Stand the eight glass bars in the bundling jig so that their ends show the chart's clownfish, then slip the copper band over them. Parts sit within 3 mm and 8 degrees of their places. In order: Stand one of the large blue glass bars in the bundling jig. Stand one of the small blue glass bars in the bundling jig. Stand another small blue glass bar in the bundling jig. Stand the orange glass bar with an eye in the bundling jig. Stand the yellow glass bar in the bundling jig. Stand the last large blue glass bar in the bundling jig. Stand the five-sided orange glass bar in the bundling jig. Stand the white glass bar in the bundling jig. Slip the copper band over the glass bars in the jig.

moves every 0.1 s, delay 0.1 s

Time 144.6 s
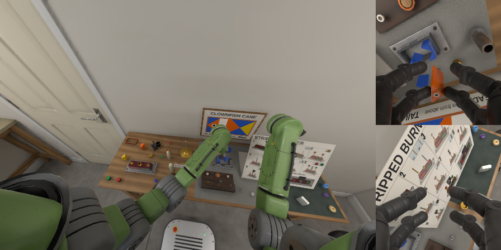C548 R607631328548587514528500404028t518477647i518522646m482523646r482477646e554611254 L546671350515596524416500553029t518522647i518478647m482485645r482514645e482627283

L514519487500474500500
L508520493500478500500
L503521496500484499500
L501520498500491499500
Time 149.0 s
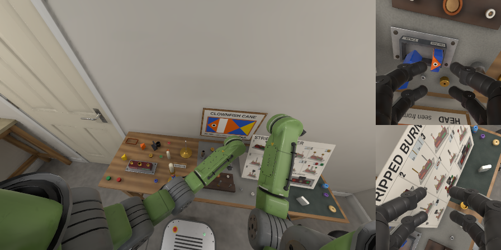C548 R607631328548587514528500404028t518477647i518522646m482523646r482477646e554611254 L549675346499596529400502491029t518522647i518478647m482478646r482523646e489625280

L451474503503469496500
L444486504503470496500
L442493505501470497500
L442497506500469498500
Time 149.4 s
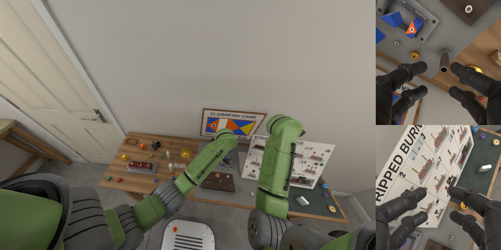C548 R607631328548587514528500404028t518477647i518522646m482523646r482477646e554611254 L530663347493594532414511449029t518522647i518478647m482478646r482523646e480627277

L442499506500469499500
L440500506500470499500
L440500507500470498500
L439499507499470497500
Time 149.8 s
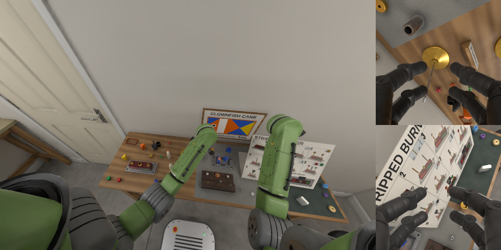C548 R607631328548587514528500404028t518477647i518522646m482523646r482477646e554611254 L505663350483595527446514417029t518522647i518478647m482478646r482523646e470627275

L438499507499470496500e482499501
L438499507500470495500e482501503
L438499507500471495500
L438499507500471495500
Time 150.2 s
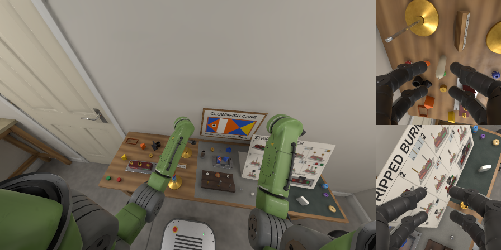C548 R607631328548587514528500404028t518477647i518522646m482523646r482477646e554611254 L478662354480596517489515402029t518522647i518478647m482478646r482523646e462626276

L437499506501471494500
L437498506502471494500
L437498506502471495500
L436498506502471495500
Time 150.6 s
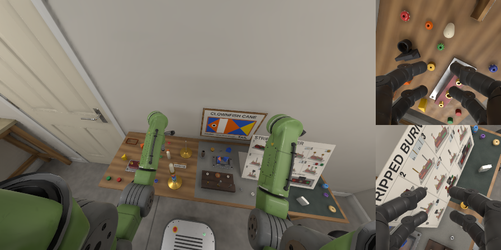C548 R607631328548587514528500404028t518477647i518522646m482523646r482477646e554611254 L451662357484598509534514407029t518522647i518478647m482478646r482523646e454624277

L435498506503471495500e480496512
L435499506503471496500e478497513
L436500505503472496500e476495515
L437503504502472496500e474493516
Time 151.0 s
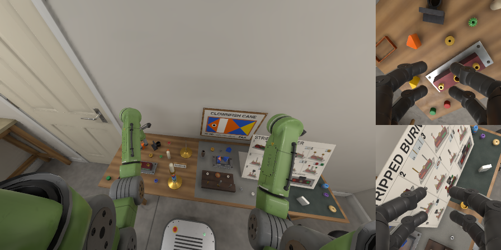C548 R607631328548587514528500404028t518477647i518522646m482523646r482477646e555610254 L423661359489599506572512431029t518522647i518478647m482478646r482523646e445621283

Re500499501 L440508504501473496500e472493519
L448516504498475495500e472491520
L459523503496478495500e474491521
Re500501501 L473527502497481496500e481498514
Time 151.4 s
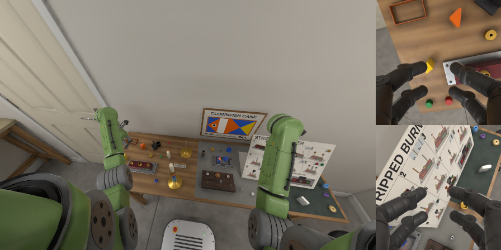C548 R608631328548587514528500404028t518477647i518522646m482523646r482477646e555610254 L397666361495600502594505466029t518522647i518478647m482478646r482523646e432617291

L486527501499484498500
L495522500501488500500
L500517499502492501500
L502509499502496501500
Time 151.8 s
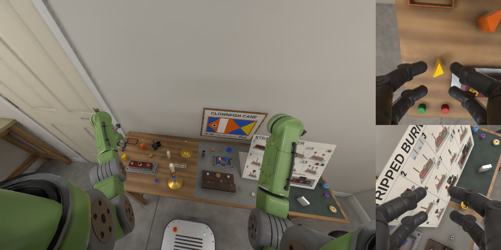C548 R608630328548586514528500404028t518477647i518522646m482523646r482477646e555610253 L389677362501600498600499490029t518522647i518478647m482478646r482523646e427616295

hold
hold
hold
hold
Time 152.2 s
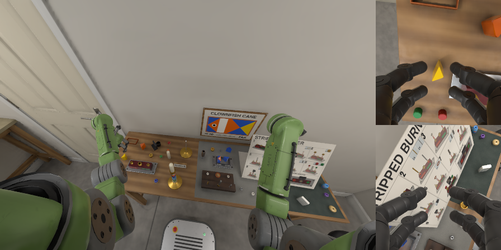C548 R608630328548587514528500404028t518477647i518522646m482523646r482477646e555610254 L389679362500600500600500494029t518522647i518478647m482478646r482523646e427618295

hold
L501499499
L502499499
hold
hold
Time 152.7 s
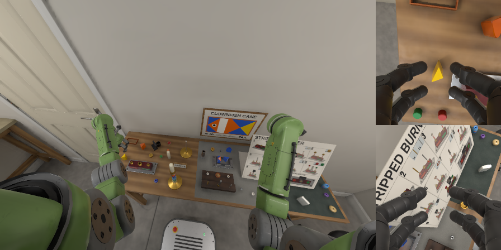C548 R608630328548586514528500404028t518477647i518522646m482523646r482477646e555610254 L389679362500600500600500494029t518522647i518478647m482478646r482523646e427618295

hold
L501510499e500497501
Re500497500 L502521498e500502501
L502525498
L501525498
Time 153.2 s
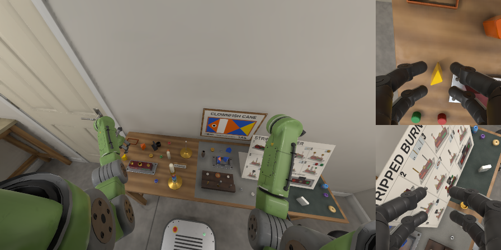C548 R608631328548587514528500404028t518477647i518522646m482523646r482477646e555611253 L390685362500600499600500494029t518522647i518478647m482478646r482523646e427619295

L500520499
L501515499
L501507499
hold
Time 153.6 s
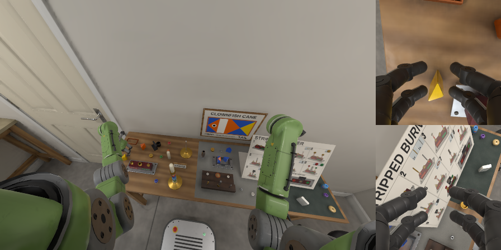C548 R608631328548587514528500404028t518477647i518522646m482523646r482477646e555610253 L390694362500600499600500494029t518522647i518478647m482478646r482523646e427621295

hold
Lm500503501r500497501
Lm500508498r500492498
hold
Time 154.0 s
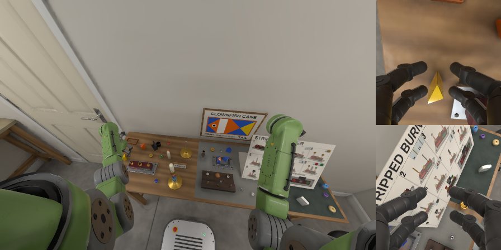C548 R608631328548587514528500404028t518477647i518522646m482523646r482477646e555610253 L390695362500600500600500494029t518522647i518478647m482478647r482522646e427621295

Lm500508498r500492498
Lm500508497r500493498
Lm500507497r500493498
Lm500508497r500492497
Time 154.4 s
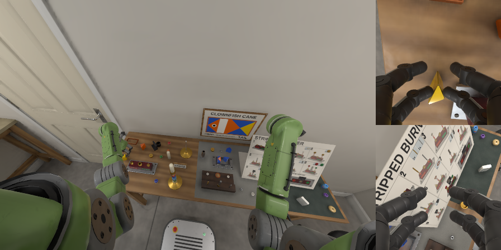C548 R608631328548586514528500404028t518477647i518522646m482523646r482477646e555610253 L390695362500600500600500494029t518522647i518478647m482486645r482514645e427621295

Lm500508497
Lr500493497
hold
hold
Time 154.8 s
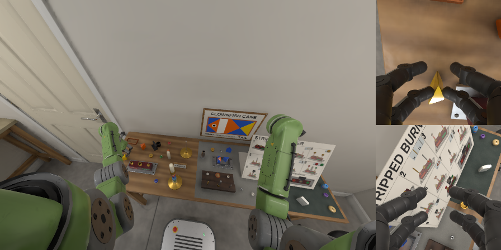C548 R608631328548586514528500404028t518477647i518522646m482523646r482477646e555610253 L390695362500600500600500494029t518522647i518478647m482487644r482513644e427621295

L501488499
L501478499500503500500
L502476498500510500500
L503478498499518500500
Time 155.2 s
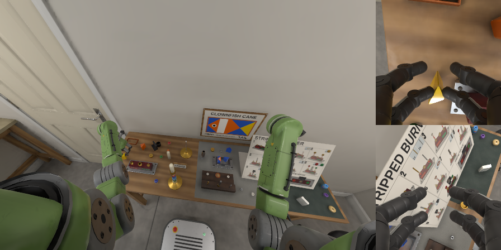C548 R608631328548586514528500404028t518477647i518522646m482523646r482477646e555610253 L390690362500600500600500492029t518522647i518478647m482487644r482513644e427621295

L505476498499524500500
L508475497499527499500
L512474495499529500500
L515474494500530500500
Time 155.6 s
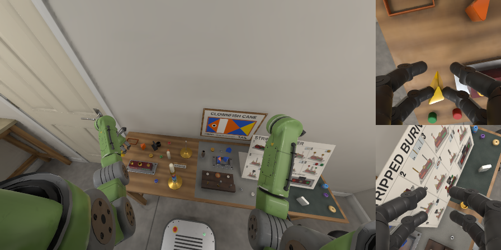C548 R608631328548586514528500404028t518477647i518522646m482523646r482477646e555610253 L392680361500600499591500459029t518522647i518478647m482487644r482513644e429619294

Re500499501 L519477493499530500500e510503494
L523480491499530500500
L526484490499529500500
L528488489499530500500
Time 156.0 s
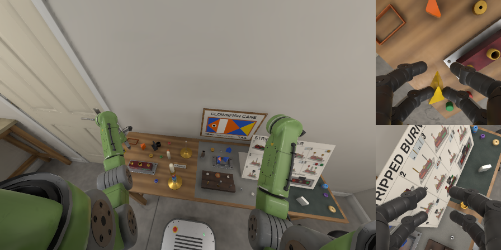C548 R608631328548587514528500404028t518477647i518522646m482523646r482477646e555610253 L400671359498600500564501423029t518522647i518478647m482487644r482513644e433620290

L529491488499530500500
L528493488499530500500
L528495488499530500500
L528497488499530500500
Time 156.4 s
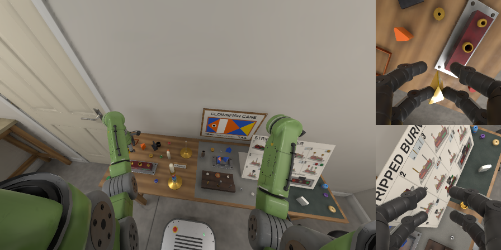C548 R607632328548587514528500404028t518477647i518522646m482523646r482477646e555610253 L412666354497600500523501403029t518522647i518478647m482487644r482513644e439622284

L528498488499530500500
L527499488499529500500
L525500488500528500500
L523500489500527499500
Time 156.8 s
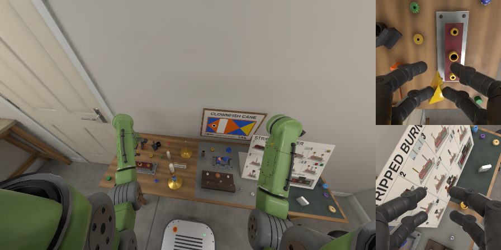C548 R607632328548587514528500404028t518477647i518522646m482523646r482477646e555610253 L424665349496600501477500403029t518522647i518478647m482487644r482513644e445625277

L520500490499523499500
L515500492499518500500
L509500496500511500500
hold
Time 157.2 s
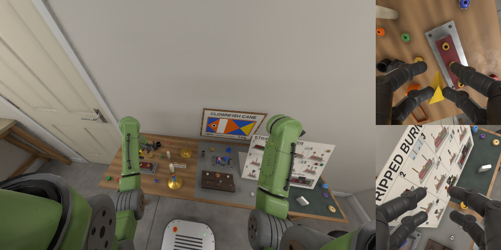C548 R607632328548587514528500404028t518477647i518522646m482523646r482477646e555611254 L433665346497600502445500417029t518522647i518478647m482487644r482513644e448627272

hold
hold
hold
hold
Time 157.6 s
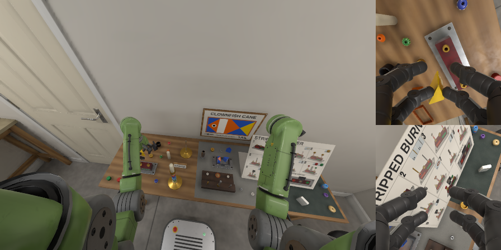C548 R607632328548587514528500404028t518477647i518522646m482523646r482477646e555610253 L434666345497600502442500419029t518522647i518478647m482487644r482513644e448627272

hold
L499499498
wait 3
B500499497
B498496489
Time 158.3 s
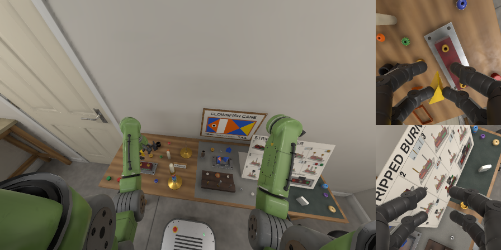C548 R607632328548587514528500404028t518477647i518522646m482523646r482477646e555610253 L433665345497600502442500418029t518522647i518478647m482487644r482513644e448627272

B496491477
L502499498500500500500 B493486464
B491483453
B490480445
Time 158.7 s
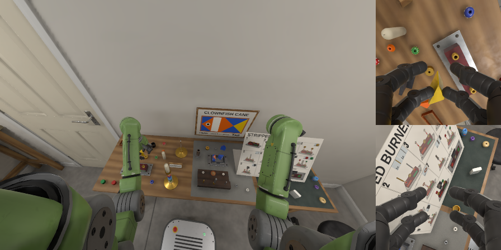C548 R608631328549586514528499404028t518477647i518522646m482523646r482477646e556610252 L434666345498600502442500418029t518522647i518478647m482487644r482513644e450627271

B488476437
B486474430
B486473426
B486473425
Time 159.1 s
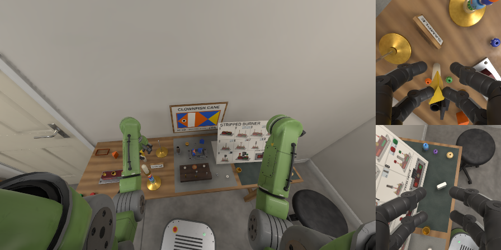C548 R607632328548587514528500404028t518477647i518522646m482523646r482477646e555610253 L433666345498600502442500418029t518522647i518478647m482487644r482513644e448627271

B485473425
B485474427
B487475431
B489477438
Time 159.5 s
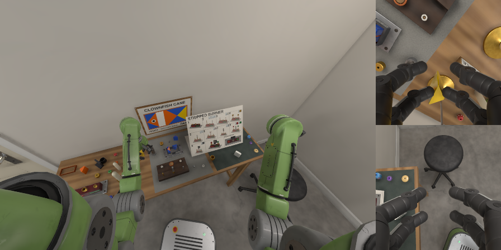C548 R607632328548587514528500404028t518477647i518522646m482523646r482477646e554610253 L433666345497600502442500418029t518522647i518478647m482487644r482513644e447627271

B490480446
B492484456
B494488467
B496492479
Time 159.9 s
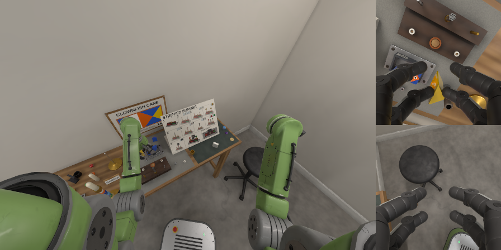C548 R607632328548587514528500404028t518477647i518522646m482523646r482477646e553611254 L433665345497600502442500418029t518522647i518478647m482487644r482513644e446627272

B498496491
hold
hold
hold
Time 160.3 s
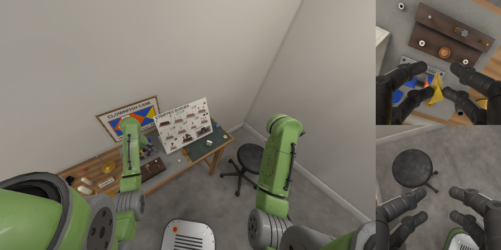C548 R607632328548587514528500404028t518477647i518522646m482523646r482477646e554611254 L433666345497600502442500418029t518522647i518478647m482487644r482513644e447627272

hold
L501498498
hold
hold
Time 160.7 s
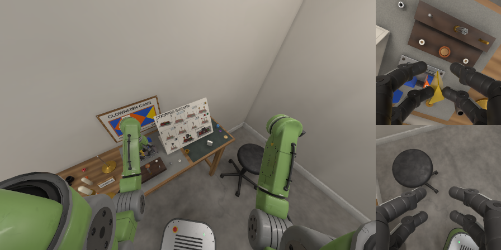C548 R608632328548587514528500404028t518477647i518522646m482523646r482477646e555610253 L433666345498600502442500418029t518522647i518478647m482487644r482513644e448627271

hold
hold
L501504509
L504510520
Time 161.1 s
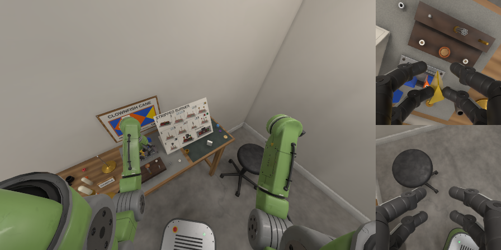C548 R607632328548587514528500404028t518477647i518522646m482523646r482477646e555611254 L433666345498600502442500418029t518522647i518478647m482487644r482513644e448627272

L506515529
L506519534
L506520535
L506521531
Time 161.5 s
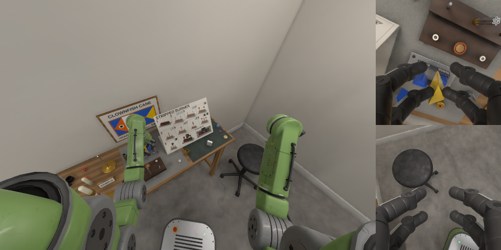C548 R607632328548587514528500404028t518477647i518522646m482523646r482477646e555611254 L435672357498600501442499418029t518522647i518478647m482487644r482513644e447627282

L504522520
L502523510
L501520503
L501515499
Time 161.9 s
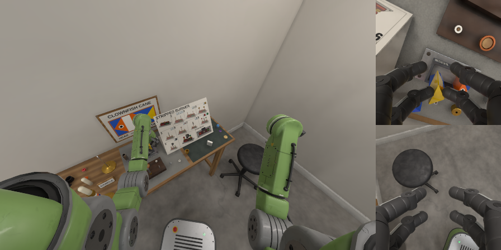C548 R607632328548587514528500404028t518477647i518522646m482523646r482477646e554610253 L437683367498600501442499418029t518522647i518478647m482487644r482513644e447628290

L501508498
hold
L500499500
hold
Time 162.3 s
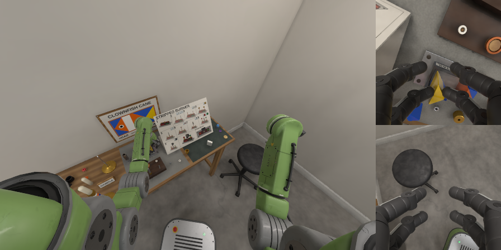C548 R607631328548587514528500404028t518477647i518522646m482523646r482477646e555610253 L437687367498600502442500418029t518522647i518478647m482487644r482513644e447630290

hold
L499501500501501501500
L499504501501502501500
L499505500
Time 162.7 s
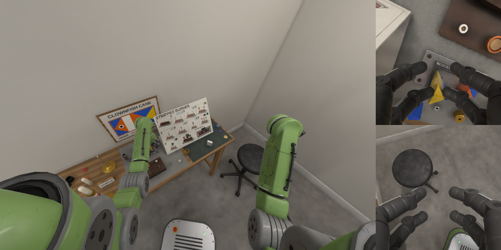C548 R607632328548587514528500404028t518477647i518522646m482523646r482477646e555610253 L437687368497600502442500419029t518522647i518478647m482487644r482513644e447630290

L500506499
L500507500
L500508500
L500508500
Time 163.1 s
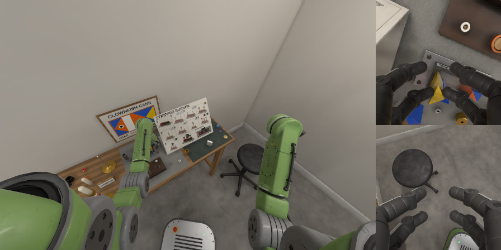C548 R607632328548587514528500404028t518477647i518522646m482523646r482477646e555610253 L437690368497600502441500419029t518522647i518478647m482487644r482513644e447630290

L500507500
L500505499
L500504499
L500502499
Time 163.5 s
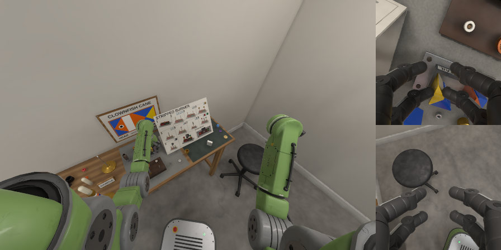C548 R607632328548587514528500404028t518477647i518522646m482523646r482477646e555610253 L437694368497600502441500419029t518522647i518478647m482487644r482513644e447631290

hold
hold
hold
Lm500497499r500503499
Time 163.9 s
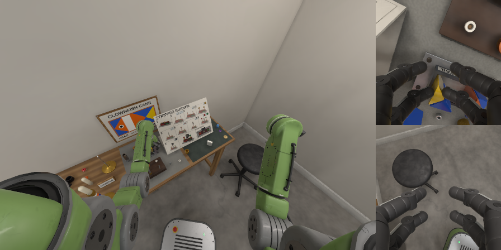C548 R607632328548587514528500404028t518477647i518522646m482523646r482477646e554611253 L437694369497600503441500419029t518522647i518478647m482487644r482513644e447631290

hold
Lm500497499r500503499
Lm500497499r500504499
Lm500494501r500507501
Lm500493502r500504502
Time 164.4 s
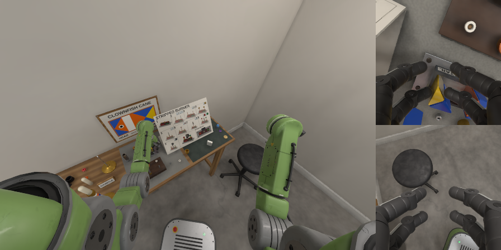C548 R607632328548587514528500404028t518477647i518522646m482523646r482477646e555611253 L437695368497600502441500419029t518522647i518478647m482484643r482516643e447631290

Lm500497502r500500502
Lm500499501r500499501
Lm500499501r500500501
Lm500499501r500501501
Lm500499501r500501501
Lm500499501r500501501
L500498499t500499500i500502500m500501501r500500501
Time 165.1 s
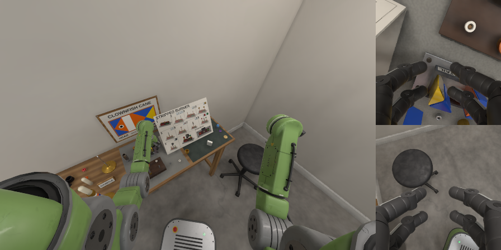C548 R607632328548587514528500404028t518477647i518522646m482523646r482477646e555610253 L437694369497600503441500419029t518522647i518478647m482478646r482521646e447631290

L500489499t500497499i500504499m500502500r500498500
L500479499499499500500t500492498i500510497m500509498r500491498
L498475500498495498500t500498500i500502500m500501500r500499500
L495477501498489496500t500502501i500497501r500502501
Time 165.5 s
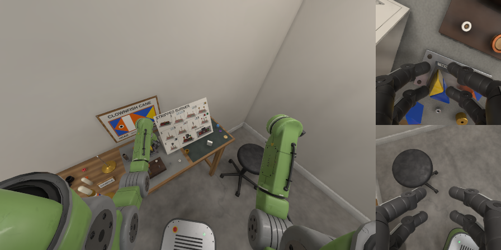C548 R607632328548587514528500404028t518477647i518522646m482523646r482477646e555610253 L437689369497600502442500419017t518517646i518484645m482482645r482517645e447630290

L487481501497483494500t500504501
L479486501496480492500
L472490502496477491500
L469494502497475490500r500501500e477489513
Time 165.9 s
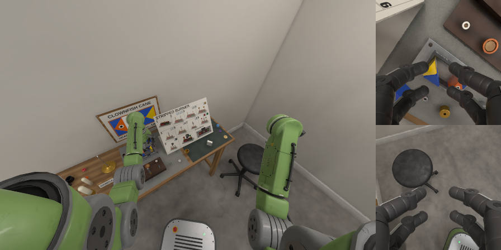C548 R607632328548587514528500404028t518477647i518522646m482523646r482477646e554610253 L430681369507600498466500406025t518521647i518479646m482480646r482520647e443624295

L468496505498474489500e476490512
L470497509499474489500e475488513
L480497518500474490500e479486515
L492498527502474490500
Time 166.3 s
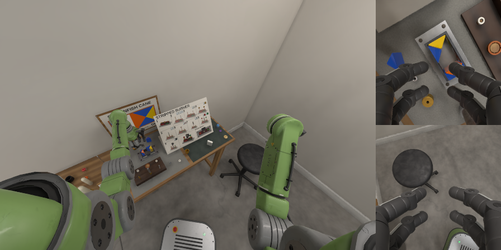C548 R608631328548586514528500404028t518477647i518522646m482523646r482477646e555610253 L418679373524597501505499400025t518521647i518479647m482479646r482521647e433619300

L502498530503474490500
L509498529504475491500
L512498526505476492500
L512498522505478493500
